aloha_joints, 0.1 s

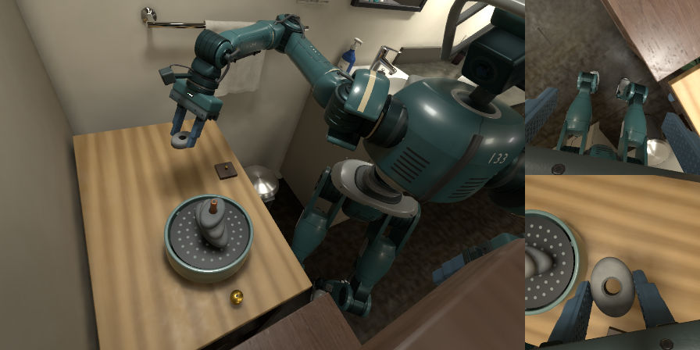R joints 82 138 -77 123 -83 69 4, 207 -567 210, 40 -13 -91, -30 -96 0, 43. L joints 118 26 -92 110 -63 91 -97, 357 50 284, 0 0 -100, 0 -100 0, 110. Torso joints 389. Base. Camera 622 -310 640, -68 -7 -73, -32 92 20
[2.062, 0.451, -1.614, 1.912, -1.098, 1.587, -1.686, 1.00, 1.433, 2.400, -1.338, 2.152, -1.442, 1.199, 0.073, 0.39, 0.389, 0.000, 0.000, 0.000]

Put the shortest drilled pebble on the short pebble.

[2.061, 0.451, -1.614, 1.913, -1.099, 1.585, -1.685, 1.00, 1.437, 2.312, -1.273, 2.194, -1.404, 1.246, 0.050, 0.30, 0.389, 0.000, 0.000, 0.000]
